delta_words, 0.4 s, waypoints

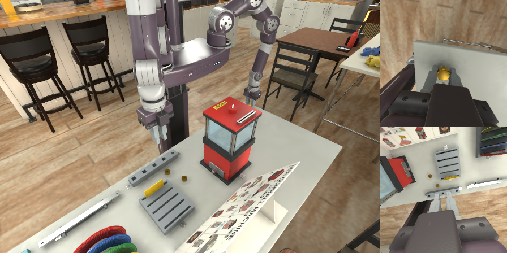R -110 438 472, 0 100 0, -75 0 -66, 17. L 375 750 1096, 0 100 0, 65 0 -76, 31. Base. Camera 772, -2 64 77, 100 2 0

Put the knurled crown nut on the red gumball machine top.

R right 0 L right 1 up 22 close 31 B500500500
